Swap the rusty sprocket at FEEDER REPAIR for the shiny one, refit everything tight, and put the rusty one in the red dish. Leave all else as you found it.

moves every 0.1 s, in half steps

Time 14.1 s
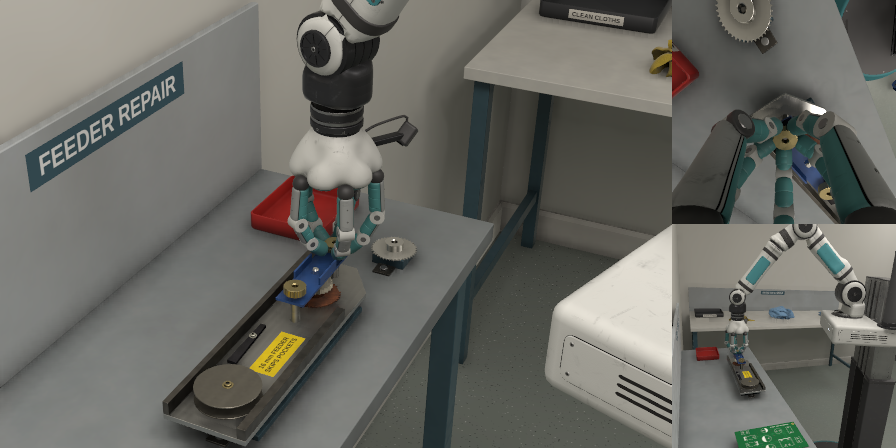C531 R504662516500600500472500404019t500484646i517496646m511515646r490514646l484496646e556522474

R506498497500400500500
R506498497500400500500i479505487m486483487l519511487
R506498497499400499500
R506498497499406499500
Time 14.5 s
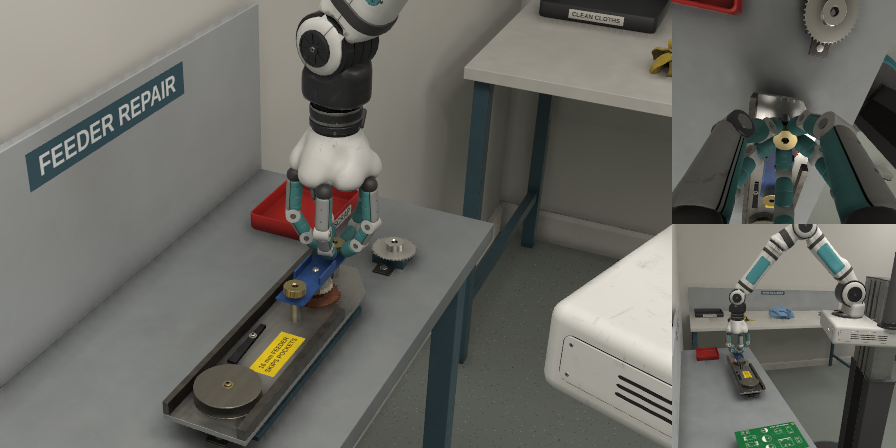C531 R504662516500600500545500411019t500484646i517496646m511515646r489514646l484496646e556522474

R506498497500440500500
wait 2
Ri479505487m486483487l519510487
R503498500500500500500
hold
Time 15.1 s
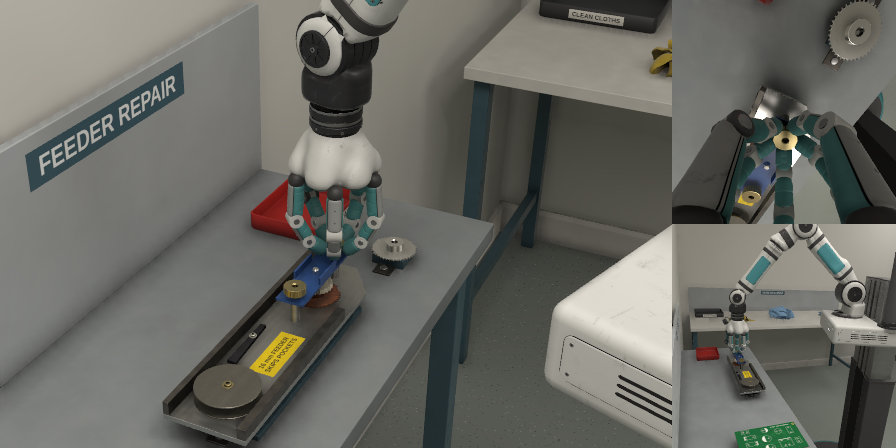C531 R503662516500600500560500420019t500484646i517496646m511515646r489514646l484496646e556522474

hold
hold
R506498500500502500500t500512494i482505490m487486490r512487491l516508490
R507498498499504501500t500505497i492502496m495494496r505494496l507503496
R507498498499508501500t500499500i501500500m501500500r500499500l500501500
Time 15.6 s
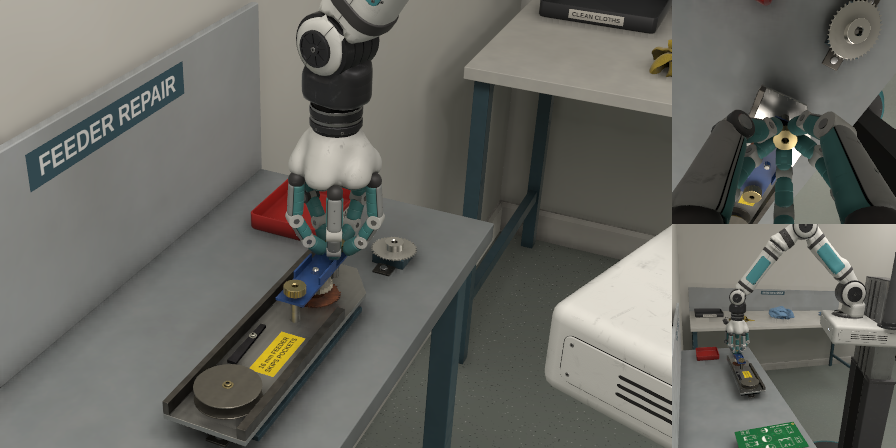C531 R504662516500600500559500419020t500483646i518496647m511515646r489515646l484495646e556522474

R507498498499516499500r500501500l499500500
R506498500499550499500m500501500r500501500
R506498500500584500500t500500499i500500499r500501499l500501499
R504498498500602500500t500499499i502500499m501503499r498501499l499500499
